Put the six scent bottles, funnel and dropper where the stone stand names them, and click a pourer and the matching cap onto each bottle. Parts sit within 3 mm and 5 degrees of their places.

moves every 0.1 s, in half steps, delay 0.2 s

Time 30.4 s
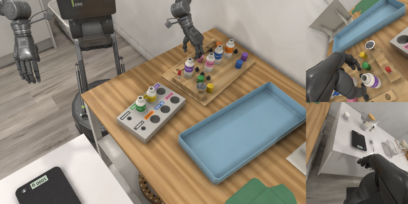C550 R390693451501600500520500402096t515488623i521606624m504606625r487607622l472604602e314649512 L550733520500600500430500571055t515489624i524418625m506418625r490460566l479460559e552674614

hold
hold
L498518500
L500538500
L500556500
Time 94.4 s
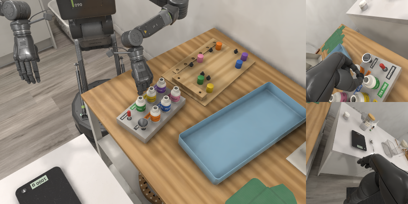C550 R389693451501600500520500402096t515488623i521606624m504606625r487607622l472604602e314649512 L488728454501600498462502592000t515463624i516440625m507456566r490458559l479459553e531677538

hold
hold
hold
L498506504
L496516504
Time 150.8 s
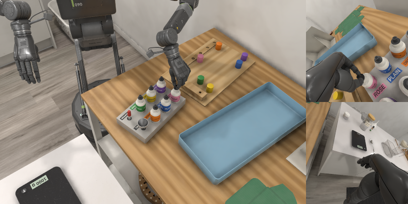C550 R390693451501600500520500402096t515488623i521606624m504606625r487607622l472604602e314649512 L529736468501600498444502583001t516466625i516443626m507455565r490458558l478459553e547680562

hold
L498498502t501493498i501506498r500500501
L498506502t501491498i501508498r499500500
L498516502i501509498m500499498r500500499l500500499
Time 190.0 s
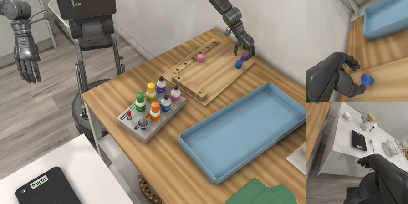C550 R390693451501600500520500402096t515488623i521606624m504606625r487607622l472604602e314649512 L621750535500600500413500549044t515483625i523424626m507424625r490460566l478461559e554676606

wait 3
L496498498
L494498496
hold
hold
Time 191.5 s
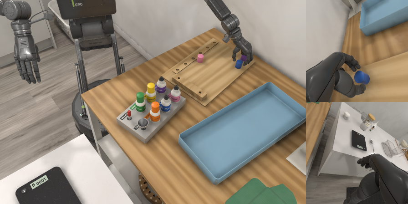C550 R390693451501600500520500402096t515488623i521606624m504606625r487607622l472604602e314649512 L621760535500600500413500549041t515481625i523426626m507425626r490460566l478461559e554678602

L498500500t500496500i500502500m500507500
Lt501495498i500502498m499502498
Lt501489497i499503498m499503497r500500498l501500498
Li499504499r500500497
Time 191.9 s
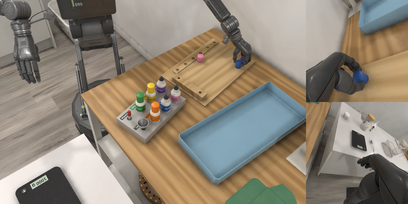C550 R390693451501600500520500402096t515488623i521606624m504606625r487607622l472604602e314649512 L621761535500600500413500549027t515476626i524434626m507434627r490460566l478461559e554679602

L498494500t501489497i499505499m500505498l501500497
L492470495t501490498r500500497
L483446489r500500497l500500498
L460426469l500500498
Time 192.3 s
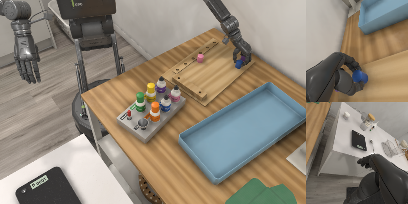C550 R390693451501600500520500402096t515488623i521606624m504606625r487607622l472604602e314649512 L621761535500600500413500549026t515474624i524434626m506433625r490460563l479460557e554679601

L435426453500502500500r500500497l500500498
L414434436500506500500
L407446429500510500500r500499497l500499498
L405456427500512500500
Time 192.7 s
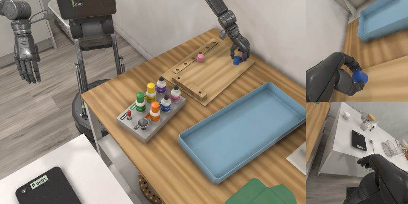C550 R390693451501600500520500402096t515488623i521606624m504606625r487607622l472604602e314649512 L612748528500600500413500550026t515475625i524434626m506433625r490460560l479460554e554676606

L403460425500514500500
L403464427500516500500r499499499l500499498
L401468425500520502500
L401470425500522502500
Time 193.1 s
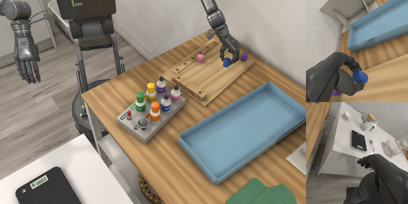C550 R390693451501600500520500402096t515488623i521606624m504606625r487607622l472604602e314649512 L594740514500600500418500557026t515475625i524434626m506433625r490459558l479459553e554676604

L401470425500522500500r500499499
L401472425500522500500e500504444
L399472425500524500500e498500440
L401472425500524502500
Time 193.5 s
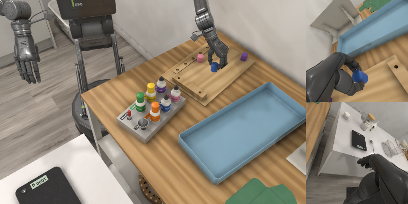C550 R390693451501600500520500402096t515488623i521606624m504606625r487607622l472604602e314649512 L576735500500600500426500568026t515475625i524434626m506433625r490458556l478459551e554677597

L401474427500522500500
L401472427500522500500
L401472425500522500500
L401472425500520500500
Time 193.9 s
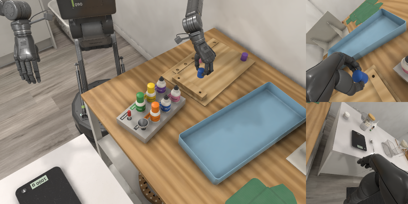C550 R390693451501600500520500402096t515488623i521606624m504606625r487607622l472604602e314649512 L557730485500600500438500578026t515475625i524434626m506433625r490458556l478459551e554678585

L401474427500518500500e476498418
L401474427498514500500e470490414
L401474427498512500500e464492413
L401482427498510500500e456500411
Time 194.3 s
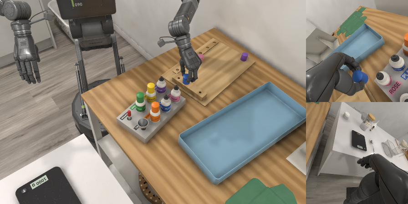C550 R390693451501600500520500402096t515488623i521606624m504606625r487607622l472604602e314649512 L538725470500600500449500586026t515475625i524434626m506433625r490458556l478459551e550679569

L408492433e452502414
L433514451
L466528476500500500500
L490528495
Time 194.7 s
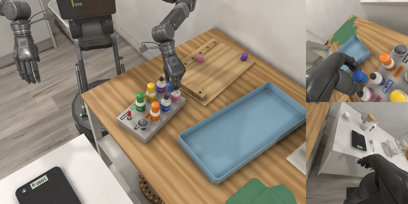C550 R390693451501600500520500402096t515488623i521606624m504606625r487607622l472604602e314649512 L519723456500600500453500588026t515475625i524434626m506433625r490458556l478459551e542678552

L498512502
hold
hold
hold
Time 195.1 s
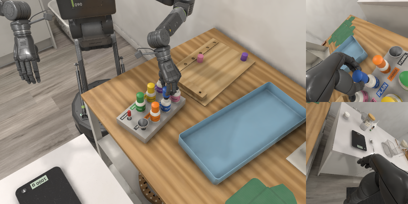C550 R390693451501600500520500402096t515488623i521606624m504606625r487607622l472604602e314649512 L517727454500600500453500588026t515475625i524434626m506433625r490458556l478459551e539680548

hold
hold
L502498504
hold
hold
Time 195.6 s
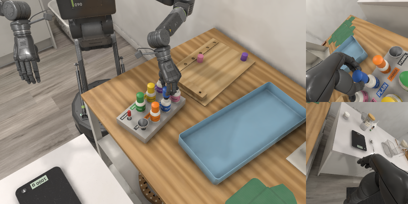C550 R389693451501600500520500402096t515488623i521606624m504606625r487607622l472604602e314649512 L517727454500600500453500588026t515475625i524434626m506433625r490458556l478459551e539680548

hold
L500506500498500502500
L500514500498500506500
L502520500i499506499m500504499r500499499
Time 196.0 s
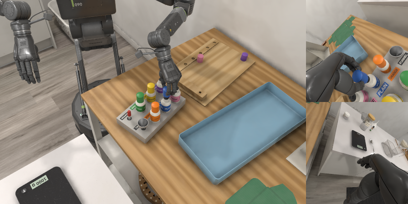C550 R390693451501600500520500402096t515488623i521606624m504606625r487607622l472604602e314649512 L517727454500600500453500588026t515475625i524434626m506433625r490458556l478459551e539680549

L500516502
L500516502
L498516502
L500522502
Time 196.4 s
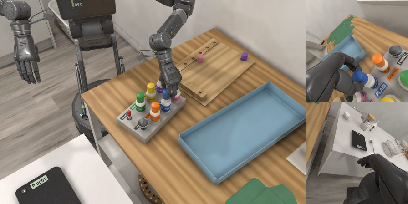C550 R390693451501600500520500402096t515488623i521606624m504606625r487607622l472604602e314649512 L517731454497600499453500588026t515475625i524434626m506433626r490457556l478459551e540682549

L498524502
L500520502
hold
hold
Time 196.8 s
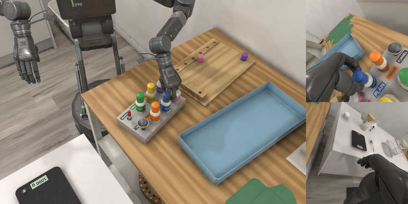C550 R390693451501600500520500402096t515488623i521606624m504606625r487607622l472604602e314649512 L517736454497600499453499588026t515475625i524434626m506433626r490457556l478459551e539684549

hold
L500508502t502479494i499511497m500509497r500500502l501500501
L500518502t504465486i498518494m499516494
L500530502t506455478i497523491m499521491r500500501
L500540504
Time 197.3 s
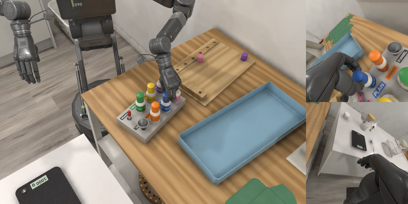C550 R389693451501600500520500402096t515488623i521606624m504606625r487607622l472604602e314649512 L517736454497600499453500588025t515475625i524435626m507434625r490457556l478458551e539684549

L502544504m499522489r500500499l500500499
L502548504i495522491
Lm498522490
hold
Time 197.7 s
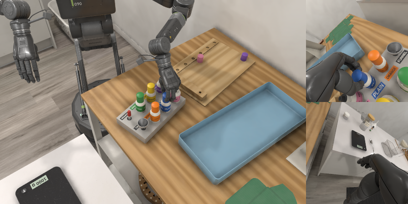C550 R389692452501600500520500402096t515488623i521606624m504606625r487607622l472604602e314649512 L517737454498600497453502588022t515473624i525436625m507434625r490457557l479459552e539686549

hold
hold
hold
L504524506
L502506506t504464485i498516494m498516494e502492500
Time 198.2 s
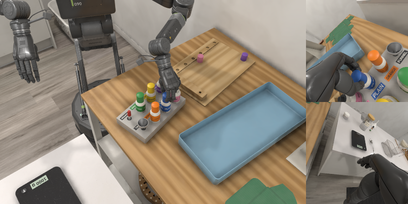C550 R389692452501600500520500402096t515488623i521606624m504606625r487607622l472604602e314649512 L517738454498600496453502588023t515474624i523437624m507435624r490458556l478459551e539686549

L502500504t501487497i500506498m499506498
L502496504t500501500i500499500m501500500
L502496504t500501500m501499500
L500492504t500499500i499500500m501500500
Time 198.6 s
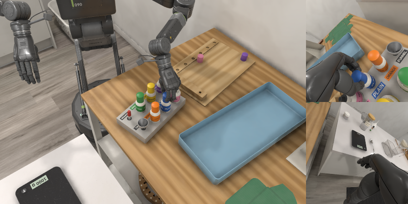C550 R389693450501600500520500402096t515488623i521606624m504606625r487607622l472604602e314649512 L517737454498600499453500589024t515475625i523437624m506435624r490458556l478459551e539685549

L500468504t500499500i499500500m500500499
L503444510t500502499i500496500m500497500
L519432537t500508499i500488500m500488500r500501504l500502502
L537444571500498500500i501488500m499487501l500502505
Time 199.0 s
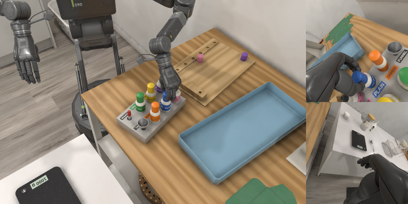C550 R390693451501600500520500402096t515488623i521606624m504606625r487607622l472604602e314649512 L517734454497600499453500588028t515478625i522435625m507434624r490458556l478459551e539684549

L555468598500492500500t500505500i501493501m499492501r500503505l501502505
L559492608500488500500t500500501m499499501r500501505l500500503
L560512610502486500500t500498500r500501505l500500502e541492605
L559518606502484500500t500498500m500502500r500499503l500500502e533492605
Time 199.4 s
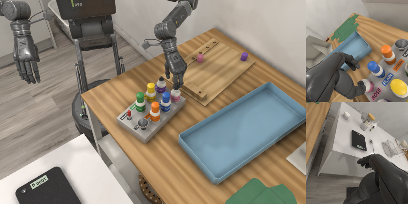C550 R389693451501600500520500402096t515488623i521606624m504606625r487607622l472604602e314649512 L525725468498600498451500587047t515485624i523423625m506421625r490460561l479461556e546680560

L559522606502480500500r500500502l501501502e525490602
L557524606502478498500l500500502
L559526608502476498500l500500502
L559528606502476498500
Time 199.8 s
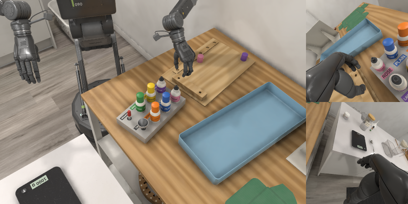C550 R390693451501600500520500402096t515488623i521606624m504606625r487607622l472604602e314649512 L537729488498600499441500581044t515483624i524424626m506423625r490460565l479461558e553679580

L559530606502476498500
L557530606502476500500
L557530606502478500500
L557530606500480500500
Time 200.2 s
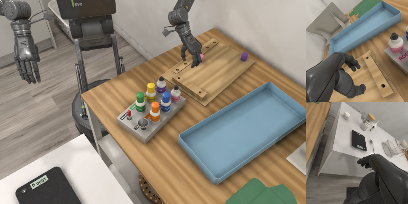C550 R390693451501600500520500402096t515488623i521606624m504606625r487607622l472604602e314649512 L548735509499600499429500570044t515483624i524424626m506423625r490460566l478461560e554676600

L557532606500482498500
L557532606502484498500e474476586
L557532602502488498500
L554534594500492500500
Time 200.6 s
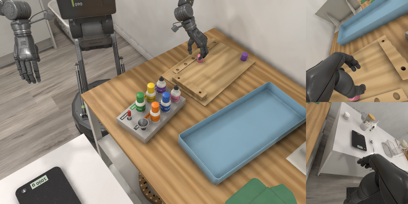C550 R390693451501600500520500402096t515488623i521606624m504606625r487607622l472604602e314649512 L559741529500600499420500560044t515483624i524424626m506423625r490460566l478461560e551671618

L539536573
L523534544
L509522517
L504508504
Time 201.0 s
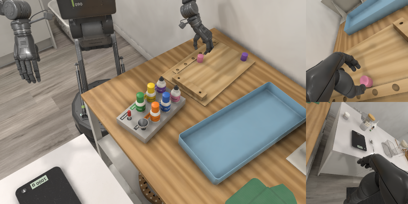C550 R390692451501600500520500402096t515488623i521606624m504606625r487607622l472604602e314649512 L569748546500600499417500556044t515483624i524424626m506423625r490460566l478461560e546666631

hold
hold
hold
hold
hold
